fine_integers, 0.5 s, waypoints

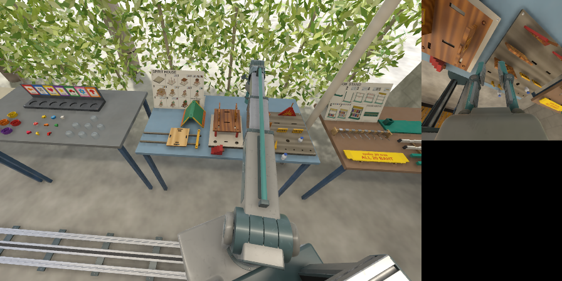R 754 -390 224, 0 0 -100, 18 -98 0, 26. Base. Camera 26 144 909, 58 -21 -79, -34 -94 0
75357,-38969,22360,31265,2899,63,2555,0,0,0

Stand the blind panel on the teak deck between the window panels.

73587,-48274,21557,27944,14275,-12,2558,10,25,-1
